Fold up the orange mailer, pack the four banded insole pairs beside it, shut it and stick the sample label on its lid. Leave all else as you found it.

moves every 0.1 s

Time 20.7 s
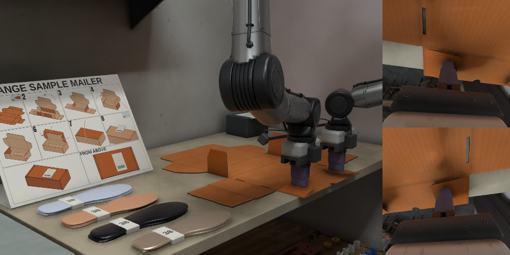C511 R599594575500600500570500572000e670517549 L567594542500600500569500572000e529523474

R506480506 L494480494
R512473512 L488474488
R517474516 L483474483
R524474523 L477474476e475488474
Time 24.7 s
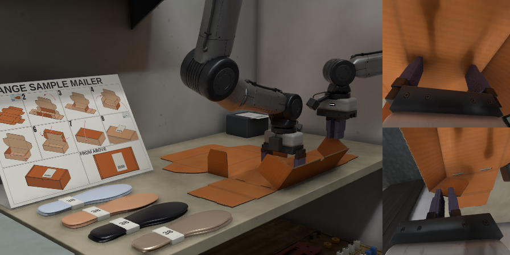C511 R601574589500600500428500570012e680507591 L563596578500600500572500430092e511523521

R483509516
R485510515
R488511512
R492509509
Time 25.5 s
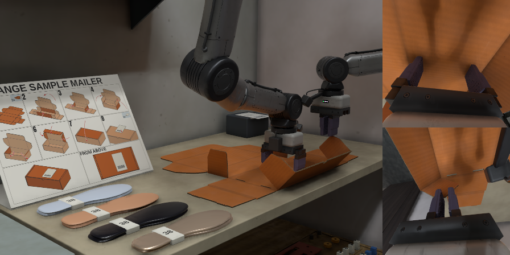C511 R597573592500600500428500570012e677508593 L563596578500600500572500430092e511523521

R495482508
R475493528
R461501541
R460503542
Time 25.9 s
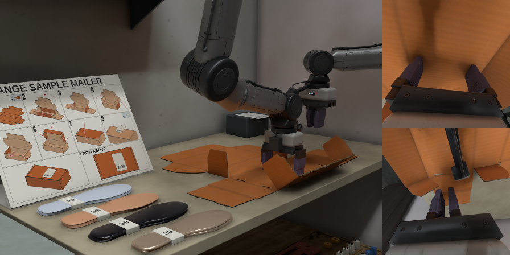C511 R588569603500600500428500570012e671510598 L563596578500600500572500430092e511523521

R461504542
R461504542
R461504541
R461504540
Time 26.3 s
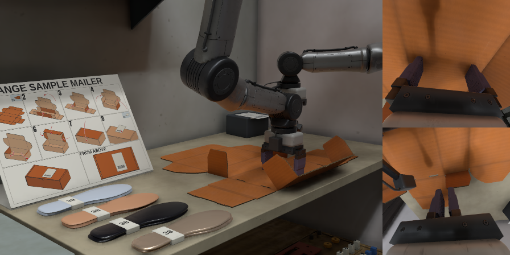C511 R571571619500600500428500570012e653513605 L563596578500600500572500430092e511523521

R466508536
R472513531
R480515522
R487513514
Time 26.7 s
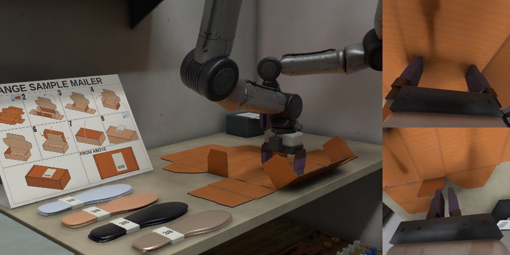C511 R559575631500600500428500570012e638513610 L563596578500600500572500430092e511523521

R494507507
R499503502
hold
hold
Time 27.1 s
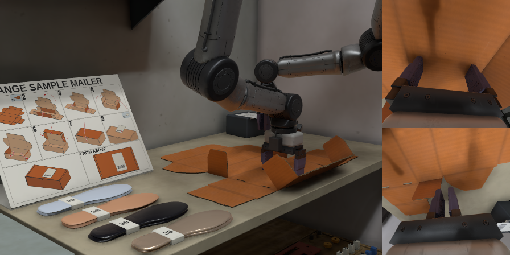C511 R558577632500600500428500570012e635513611 L563596578500600500572500430092e511523521

hold
hold
R502500500
hold
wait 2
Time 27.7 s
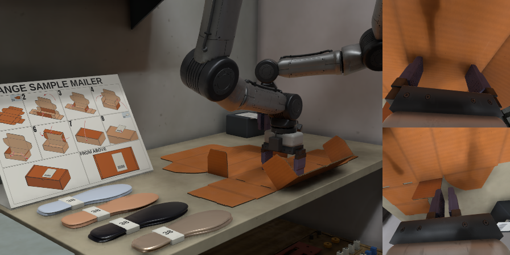C511 R559577632500600500428500570012e636513611 L563596578500600500572500430092e511523521

R502509499
R503515498
R506512494
R508501492
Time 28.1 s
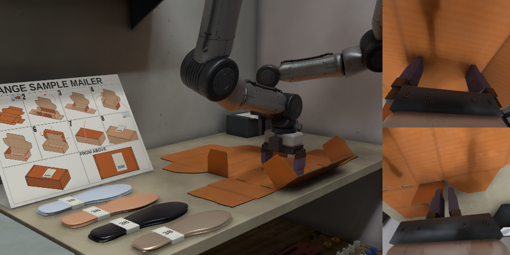C511 R559581631500600500428500570012e636514609 L563596578500600500572500430092e511523521

R510494490e512502494
R512493488
R514492485
R517493483
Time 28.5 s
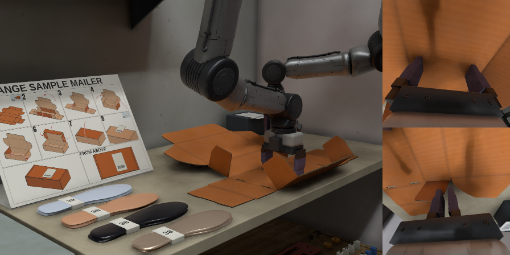C511 R563577627499600501428499570011e641514608 L563596578500600500572500430092e511523521

R519495480
R520497479
R521500478
R521504478
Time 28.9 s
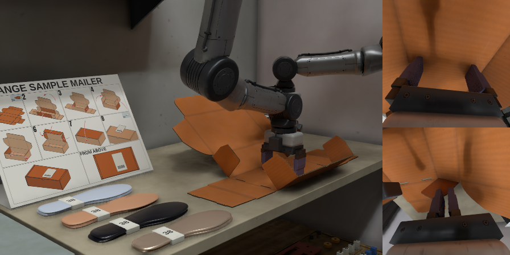C511 R569574621499600501428499570011e649514605 L563596578500600500572500430092e511523521

R521507478
R522509477
R521511478
R519512480
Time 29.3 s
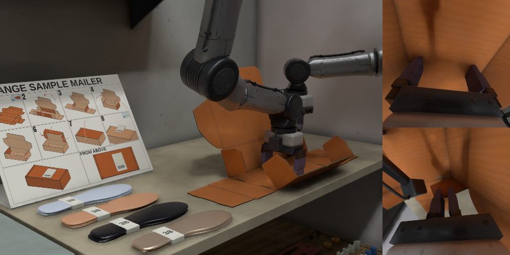C511 R578576612500600500428500570012e657514602 L563596578500600500572500430092e511523521

R516512483
R514513485
R509510490
hold
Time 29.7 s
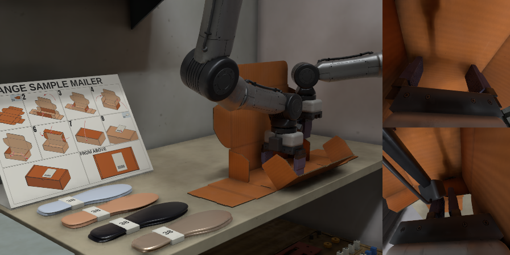C511 R582578607500600501428499570012e661513599 L563596578500600500572500430092e511523521

hold
hold
L499495496
L497480493500500500472
L495460491e480496493
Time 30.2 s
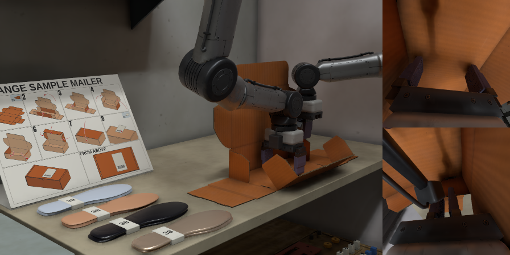C511 R582578607499600501428499570012e662513599 L562592577500600500572500430092e509523520

L494449490e477495493
L492449481
L490458469
L487473455
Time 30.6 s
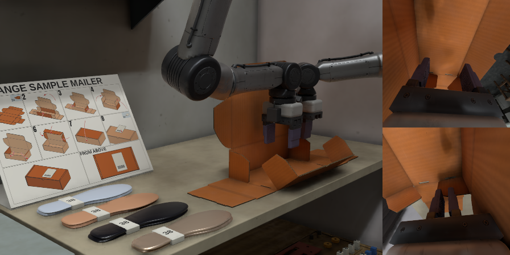C511 R582578607499600500428499570012e662513599 L560575571500600500572500430066e499521514

L485486447
L484493442
L485497444
L488506456
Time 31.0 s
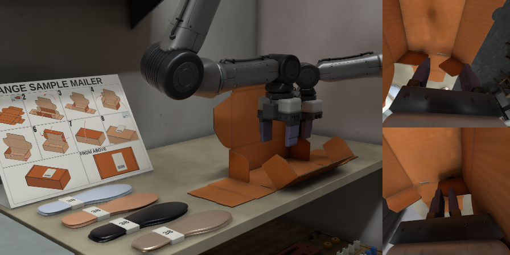C511 R582578607499600500428499570012e662513599 L554569547500600500572500430064e490518496

L492515470
L496517486
L498514496
L497509504
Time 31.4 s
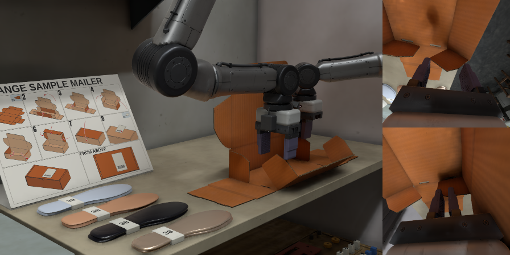C511 R582578607499600500428499570012e662513599 L552575540500600500572500430064e488516490

L493504508
L489501511
L486500513
L484502514
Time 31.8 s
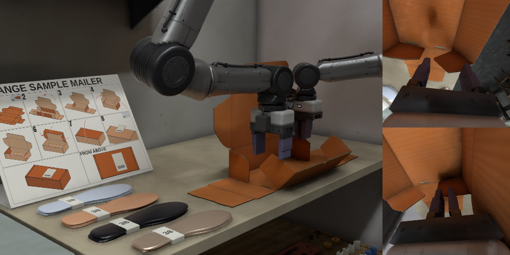C511 R582578607499600501428499570012e662513599 L548575543501600499572499430064e486516492

L484504514
L484506514
L484508514
L485510513
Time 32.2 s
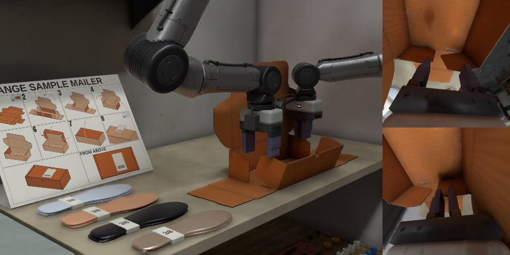C511 R582578607500600500428499570012e662513599 L543575549501600499572499430064e483514495

L486511512e495497509
L491511508
L495510505
hold
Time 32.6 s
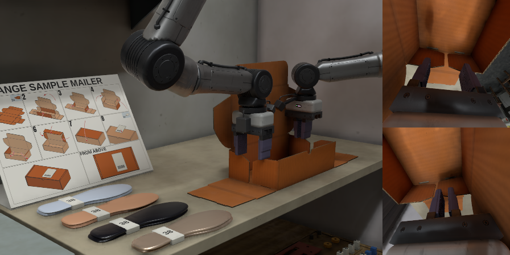C511 R582578607500600500428499570012e662513599 L539578553501600499572499430063e482513497

hold
hold
R502499498 L500506500
R504493496499503500522
R507490494499521500500
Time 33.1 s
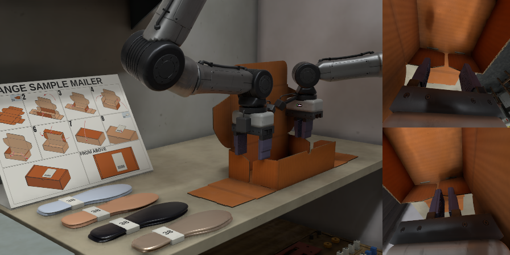C511 R583577607500600500429500571012e662513598 L539578553500600500572500430063e482514498

R509489494500542500500
R511491491500553500500e507511461 L500506499500499500500
R512494492500555500500e505511456
R511499494500555500500
